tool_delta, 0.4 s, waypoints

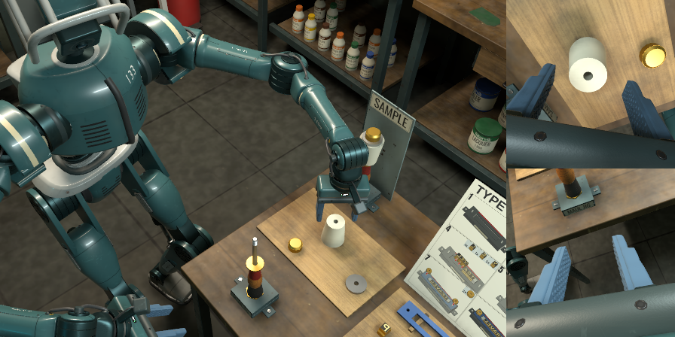R -157 1004 476, 64 65 40, 53 0 -85, 46. L 195 1060 769, -2 100 -2, -100 -2 -2, 72. Base. Camera 1168, 0 76 65, 100 0 0

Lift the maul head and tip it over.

R500500500 L497496504501499499500 B500500500
